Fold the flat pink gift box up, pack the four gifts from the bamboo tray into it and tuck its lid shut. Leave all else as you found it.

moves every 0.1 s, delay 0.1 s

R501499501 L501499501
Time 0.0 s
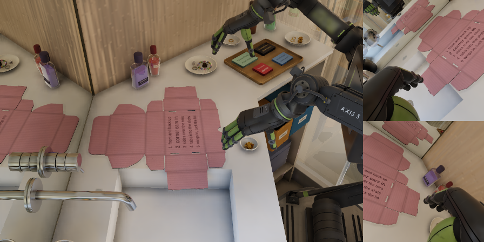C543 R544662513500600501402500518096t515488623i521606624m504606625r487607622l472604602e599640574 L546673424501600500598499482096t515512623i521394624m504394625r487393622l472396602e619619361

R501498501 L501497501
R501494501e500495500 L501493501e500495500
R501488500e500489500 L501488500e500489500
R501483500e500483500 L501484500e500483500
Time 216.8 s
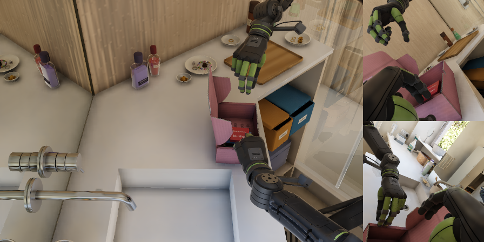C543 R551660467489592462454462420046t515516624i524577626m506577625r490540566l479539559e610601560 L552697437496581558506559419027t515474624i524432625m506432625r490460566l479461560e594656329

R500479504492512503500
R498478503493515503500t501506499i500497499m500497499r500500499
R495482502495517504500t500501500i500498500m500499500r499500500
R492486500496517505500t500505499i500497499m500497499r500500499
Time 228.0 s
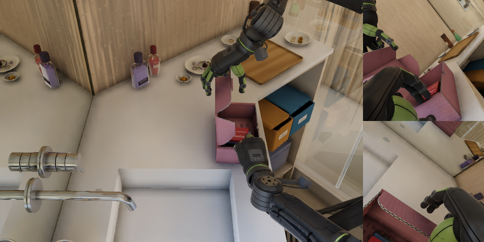C543 R534666468512599499401512508077t515501624i524593625m506593625r491540566l479539559e585610537 L552698437496580560505560420027t515474624i523433626m506433625r490460566l479461560e595657330

R502505500500500498500
hold
Rr499500500
Rt500502500i500499500
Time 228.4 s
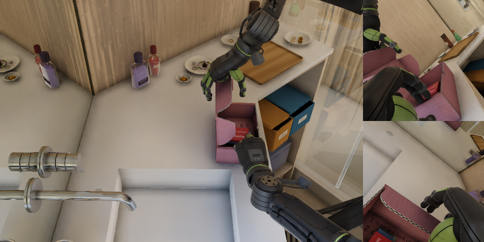C543 R535668468514599499401514507078t515501624i524593625m506593625r490540566l479539559e585611536 L552698437496580560505560420027t515474624i523433626m506433625r490460566l479461560e595657330

R503499501t501507501i500497501m500497500r500500499 Lm500512497
R507499500t501513501i500494501m500494500r500500497l500500498
R514498500500499499500t501521499i499489500m500489499l500500497 L501509499
R521498499500499498500t501525497i499487499m500487498r500500497
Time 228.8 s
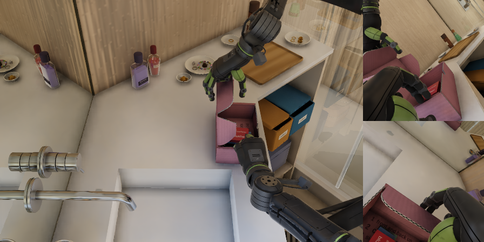C543 R538668468515599499401515507060t516513625i523587626m506587625r490540564l479539558e586610537 L552698437496580560505560420027t515474624i523433626m507433625r490460566l479461560e595657330

R528500498500500497500t499492499i500502499m500502500r500500502l500500502
R532502498499500496500r500500502l500500502
R532507498499500496500t499478501i501507500m500508501e503500504 Lm499511497
R528512498500500496500t500492500i501503500r500500501l500500501
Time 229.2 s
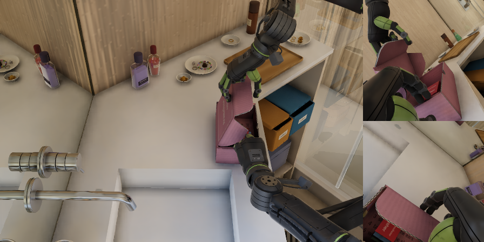C543 R550668467518598498402518507071t515506624i523592625m506592625r490540565l479539559e587610540 L552698437495580560505560420027t515474624i523433626m507433625r490460566l479461560e595657330

R521520498
R513526498i501495501m500496501
R503526499500499499500t500501500i501492501m500495500
R497526500500499502500i501489501m501494500
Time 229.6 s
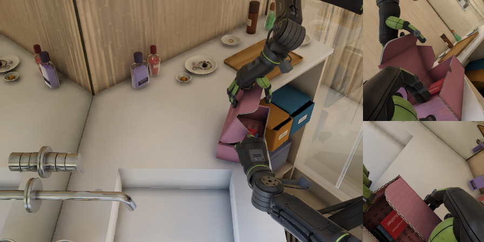C543 R553675467517598499402517508076t515504624i524597624m506594625r490540564l478539560e587614540 L552698437495580560504561421027t515474624i523433626m507432625r490460566l479461560e595658330

R496529500501499506500i501488501m501493500
R496533500501499508500t500502500i500494501m500498500
R492536501499499505500t500510501i500495501m500498500r500501505l501500499
R495502501500500499500t499516501i499495501m500498500r500501503l501500497 L496501501500500499500
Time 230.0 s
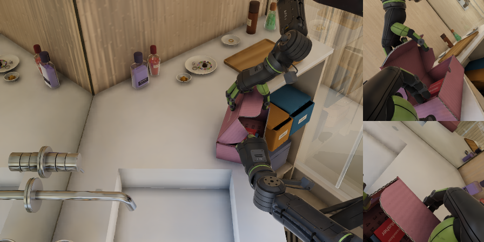C543 R552678467500600501400500507075t517499624i524589625m506588625r490540557l478539559e587617539 L554698437494580560504560420026t515474624i523433626m506433625r490460566l479461560e595658330

R495500501500501496500t498518501m500497500r499501502 L494502501m500511496
Ri499493500m500497500
Rt500512500m500497500r499501498l501501498 Lm500506498
Rr500501498l501501498 Lm499504499
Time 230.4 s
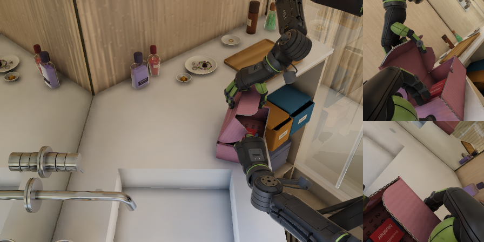C543 R550676467501600503400501508065t516506624i523587625m506585625r490542559l479540556e586616539 L552697437494579561504561421024t515474624i523433626m506438624r490460566l479461560e595658330

Rt499509500i500497500m500501500l500500498 Lm499503499
Rt499506500i500499500r500500498l500500498 L500499499500500500500m500502500
Rt499504500m500502500r500499499l500500498 L499493500501500501500m500502500
R499507500499500498500i501500500m500502500r500498501l500501499 L499489500501504501500m501498501
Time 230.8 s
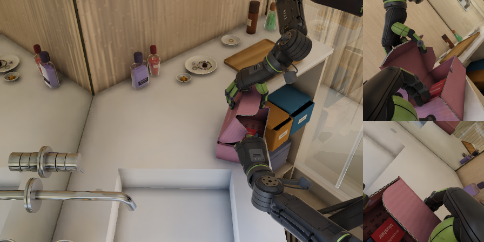C543 R550677467502600502400502508067t516505624i523588625m506586625r490544558l479540554e586616539 L552696437494579562504562422023t515474624i523433626m506439623r490460566l479461560e595658330

Rt499504501m500502500r500498502l500500501 L500490498499508500500m500494502
Ri501501500m500502500r500498503 L499496497498509500500m500493502
Rt499504501r500498504l501499502 L500503498498508499500m500494501
Rr500498504l501500502 L500504499499505499500
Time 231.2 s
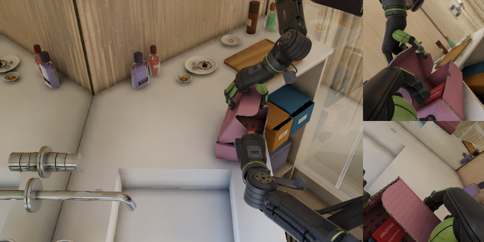C543 R550677467502600502400502508071t516503624i524589625m506588625r490542559l478540555e586616539 L552695436501580560494560420026t515474624i523433626m506433625r490460566l479461560e592657331

Rt499504500m500501500r500499504l501500502 Lm500499500
Ri500499500l500500502 Lm500501500
Rr500500504 Lm500501500
Rt500503500l500500502
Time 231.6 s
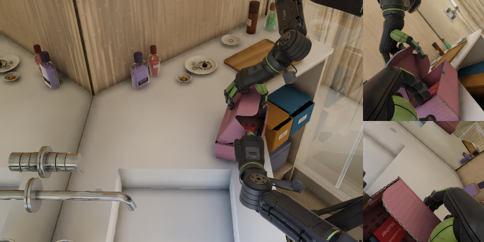C543 R550677467502600502400502508070t515504624i524590625m506589625r490541561l478540557e586616539 L552695436503580560493560420026t515474624i523433626m506433625r490460566l479461560e592657332

L500502500
L500505500
L501507500
L500507500i501500500
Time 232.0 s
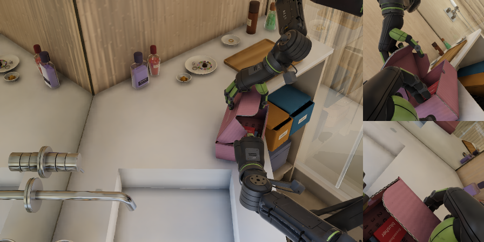C543 R551677467502600502400502508070t515504624i524590625m506589625r490540561l478540558e586616539 L552697436503580560493560421027t515474624i523432626m506432625r490460566l479461560e593658332

Rt500503501r500500504 L499507501
L499507501
L499506501i500501500
Lm500503500
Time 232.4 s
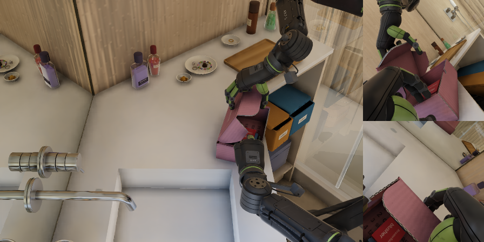C543 R551677467502600502400502508071t515503624i524589625m506589625r491540562l478540558e586616539 L552698436502579561493561421028t515474624i524432626m506430625r490460566l479461560e593659333

hold
Li499502499m500504500
R498507501t500503500r500500502
R499504500498504497500t500501500r500500501 L499507501
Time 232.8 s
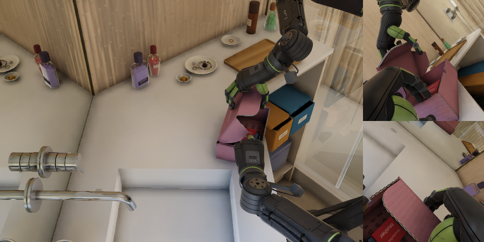C543 R551677467502600502400502508071t515503624i524589625m506589625r491540562l478540558e586616539 L552698436502579561493561421028t515474624i524432625m507431625r490460566l479461560e593660333

R501501498497509496500t500499500i500501500m500501500 L499509501m500505500
R502498496497511496500t500497500i500503500m500503500 L499511500
R502495495498512496500t501501500i500501500m500501500 L500512500i500502500m499506500
R502492494498510495500t501499500i500502500m500502500r500500499e494494490 L500513501
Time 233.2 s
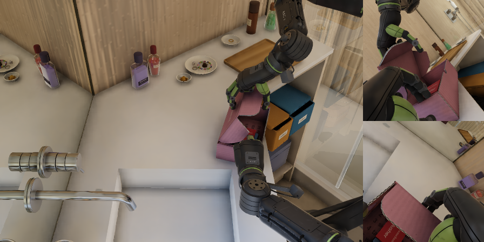C543 R552675465507600498403507523075t515501624i524591625m506591625r491540563l478540558e584616536 L552699436503578562493562422029t515474624i524431625m507429625r490460566l479461560e593660333

R502490495498507494500t500497500i500503500m500503500 Lm498508500
R501487494497504493500i500504500m500504500 L500513501i499504499
R500486494497501492500 L500514502m499509500
R500490497i500501500 Lm499510500
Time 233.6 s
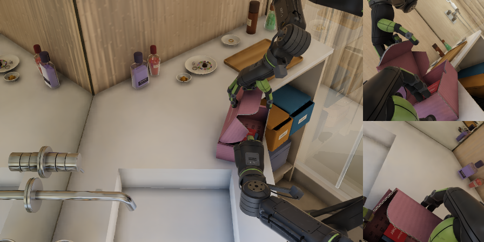C543 R553670461517598494406518529082t515498624i524596625m506596625r491540562l478540558e583613533 L552699436503578563493563422029t515474624i524431625m507429625r490460566l479461560e594660333

R500496500499500498500i500499500 Li500505499m499511500
hold
R499500501 Lm499512500
Rt500504500i500498500r500500504l500499501
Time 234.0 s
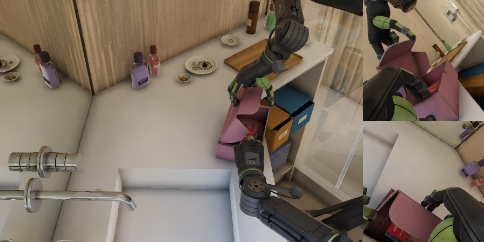C543 R553669461519598493406520529083t515498624i524596625m506596625r491540562l478540558e583613533 L552698436503578563492563423028t515474624i524432625m507430625r490460566l479461560e594660333

R501500500t500507501i500496501m500497500 Lm499512500
R504500500t500510501i500495501m500496500r499500501l501500499 Li499504500
R505500500501499500500t500509501i500494501m500495500r499501498l501501498 Lm499513499
R505500500m500496500r500500497
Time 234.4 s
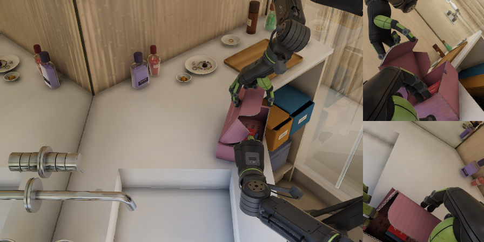C543 R555669461518598494406519528071t515507625i524593626m506593625r490540564l479539558e583613533 L552698436503578563492563423027t515474624i524433626m507431626r490460566l479461560e594660333

R504502500500500499500t500504500i500494500m500496500r500501498l500500498
R504503500m500496500 Li500504499
R504503500500500499500t500495499i500498500r500499503l500499502 Lm498514498
R504503500500500498500i500498500
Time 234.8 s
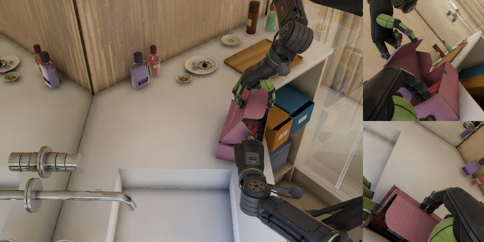C543 R556670460519598494406520528066t515510625i524590625m506591625r490541563l479539557e582613532 L552698436503577563492563423027t515474624i524433626m507431626r490460566l479461560e594661333

R505504500r500499503l500500502 L499516501
R504504500499500499500l500500501
R504504500t500499500i499497500m500497500r500501501 L499515501
R503503501500500499500 Lm499514497
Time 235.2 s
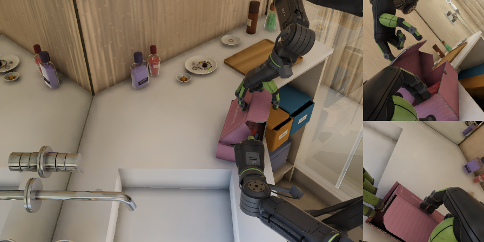C543 R559672460521598494407522528071t515505624i524590625m507591625r490540566l478539559e582615532 L552698436503577563492563423027t515474624i524433626m506431626r490460566l479461560e594661333

R501501501
R500500501500500499500 Li500503499m500514497
Ri500497500m499497500 Lm500515497
Li500502499
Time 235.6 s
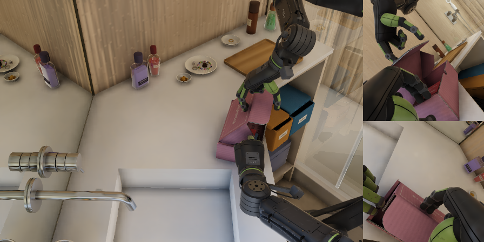C543 R559672459521598494407522528071t515504624i524590625m507590625r490540566l478539559e582615532 L552698436503578563492563423027t515474624i524434625m507432626r490460566l479461560e594661333

R499502502m499496500
R498504502 Li499502499
R498505502
R498506502
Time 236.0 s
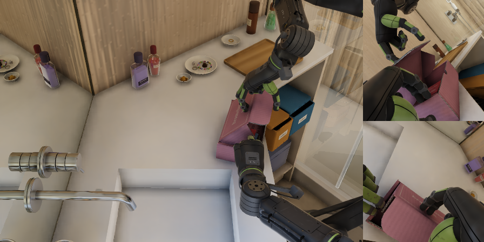C543 R558673460521598494407522528068t515504624i524587625m506587625r490540566l478539559e582615532 L552698436502578563492563423027t515474624i523434625m507431626r490460566l479461560e594661333

R498507502m500500501 Li500501500m498516496
R498507502
R497507503i500501500
R497507503m501500500
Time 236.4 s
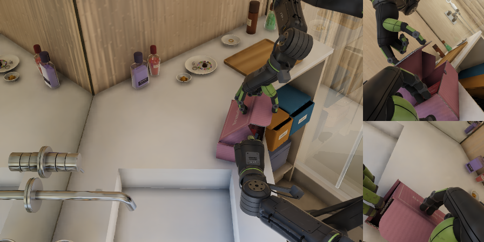C543 R558675460521598494407522528069t515504624i524587625m506588626r490540566l478539559e582617532 L552698436503578563492563423027t515474624i523434625m506432626r490460566l479461560e594661333

R497507502500500501500
R497506502i500501500 Li500500501m500516496
R498506502500500501500t500502500
R497507502i500501500
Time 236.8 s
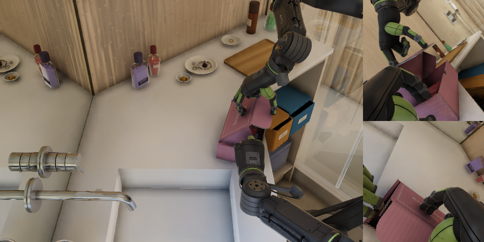C543 R557677460519598494406520528071t515503624i524588625m507589625r490540566l478539559e582618532 L552698436502578563492563423027t515474624i523433626m506432626r490460566l479461560e594661333

R497507502500500501500m500500501
R498507502501500501500 Lm499517495
R498507503501500501500t500503501
R497507503500500502500t500504501
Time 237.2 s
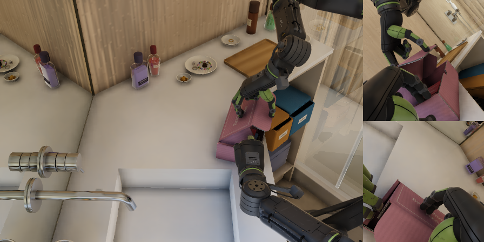C543 R556680461517598496406518528072t515502624i524589625m507590626r490540566l478539559e582619532 L552698436503578563492563423027t515474624i523433626m506431626r490460566l479461560e594661333

R497508503500501502500t500505501m499499500e500499501 Li500500499
R498508503501501503500t500503500i500499500e499499497
R498507502501500503500t500506500i500497500m500497499r500500499e499502497
R498507502501500503500t500508500i500496500m500496499r500500497l501501498e500505499 Lm499518495e499502502
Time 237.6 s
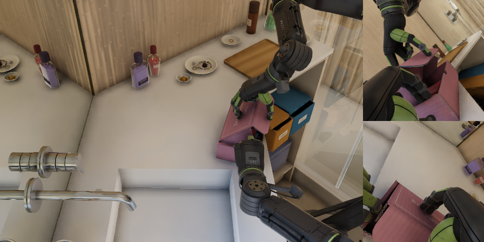C543 R555682461512599496405513529071t515502624i524588625m506589625r490540566l478539559e582619531 L552698436502578563492563423027t515474624i524433625m506432625r490460566l479461560e593661333

R498508503501500503500
R497508503501500503500r500500497l501500497
R497508503501500503500m500499501r500500497l500500498 Li500499501
R497508503501500502500t499504501i500501501m500500501r500500497l500500498
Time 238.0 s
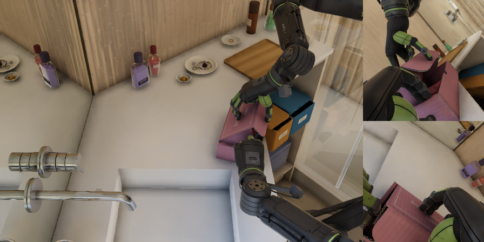C543 R554684462507600498404507529067t515504624i524585625m506587625r490540562l479539556e582621531 L552698436502578563492563423027t515474624i524433625m506432625r490460566l479461560e594661333

R496508503t499503501m500501501l500501498
R496508504500500500500t499502500i500502500r500501499
R496508504500500501500t499505500i500500499r500501500l500500501 Li501500500m499519494
R495507504t499509500i500498500m500498500l500500501
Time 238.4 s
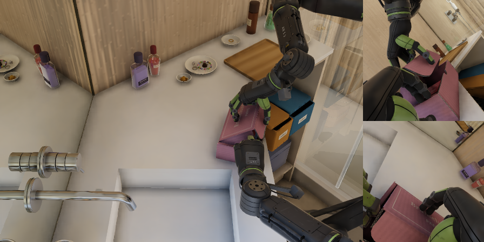C543 R553686462505600498404505529071t516502624i524587625m507588625r490541561l479540555e582622531 L552698436502578563492563423027t515474624i524432626m506431625r490460566l479461560e594661333

R495507504501500500500m500498500 Li500501500
R496508504501500501500t498508500r499500499l500500499
R498509503501500502500 L499515500
R499510503501500502500t498505500i500501500r500501498l500501498
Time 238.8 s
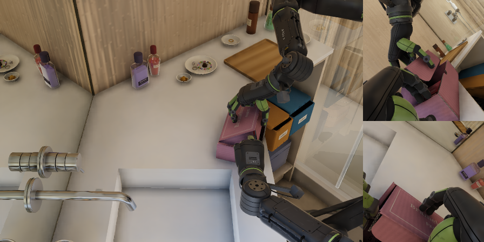C543 R552688462502600499404502529068t516504624i524585625m507587625r490541560l478540555e582623531 L552698436502578563492563423027t515474624i524433626m506432625r490460566l479461560e594661333

R500510503501500501500t497504500i500502500m500501500 Li500500499
R500511503501500501500t497503500r500501500l501500500 Lm499519494
R500511503t497502500i500502500r500499502l501499502
R500508503500500499500t498502500 Lm499519495
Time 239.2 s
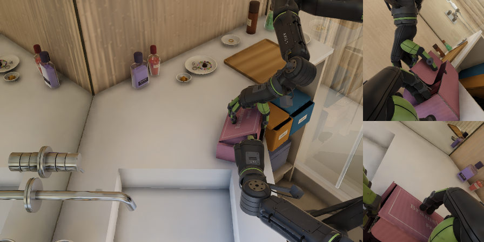C543 R553690462497600501404497529072t516501624i524587625m507589624r490542560l479540554e581625530 L552698436502578563492563423027t515474624i524432625m506432625r490460566l479461560e593661333

R499507503t498504500r500499502l500499502
Rt498508500i500499500m500498501l500500501 Li500500501
Rt498511501i500498500m500497501r500500499l500500499
R500508503r500501498l500501498
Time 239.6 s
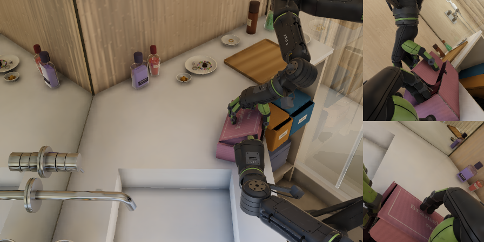C543 R553690462497600501404497529073t516501624i524587625m507590624r490541562l478540556e581625530 L552698436502578563492563423027t515474624i524432626m506432625r490460566l479461560e594661333

R503513503499500496500t497508500i500499500r500501497
R504516503499500495500t499506501i500498501l500501498 Lm499520494
Rt500506500
Li500501499m499520494
